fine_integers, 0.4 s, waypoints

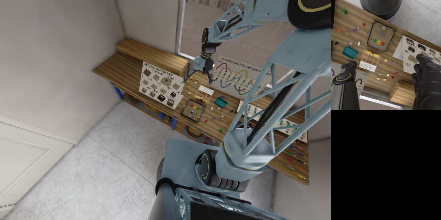R 613 105 1092, 0 0 -100, 0 100 0, 152, tips 0 -92 176, 30 90 178, 0 90 178, -30 90 178. Base. Camera 5 216 1662, 48 10 -87, 20 -98 0
61278,10465,109246,-2,-31410,-3,15230,0,-9235,17605,3034,9015,17822,0,9015,17822,-3034,9015,17822,0,0,0

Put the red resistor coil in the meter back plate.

61268,10570,109233,-1,-31424,22,15230,0,-9233,17606,3034,9011,17824,0,9011,17824,-3034,9011,17824,0,0,-1159
